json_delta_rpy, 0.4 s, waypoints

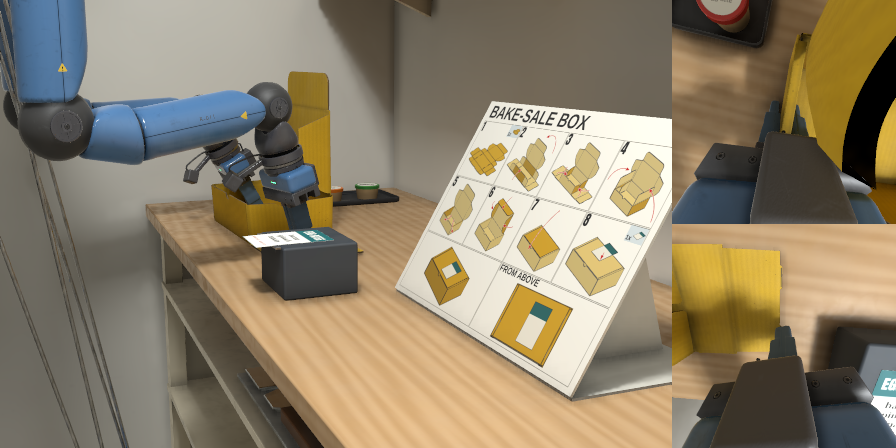R 441 -165 900, 27 4 -96, 16 -99 0, 0. L 502 238 883, 48 2 -88, -4 -100 -5, 15. Base. Camera -78 -1403 1196, 41 89 -20, 91 -42 -1

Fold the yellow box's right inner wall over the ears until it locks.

{"right": {"position": {"x": 6.1, "y": -15.9, "z": -15.2}, "rotation": {"roll": 6.2, "pitch": 4.7, "yaw": -11.1}}, "left": {"position": {"x": -1.0, "y": -0.4, "z": -4.0}, "rotation": {"roll": 0.1, "pitch": -1.2, "yaw": -0.2}, "grip": 0.12}, "base": {"forward": -0.1, "left": -0.2, "turn_left": 0.0}}
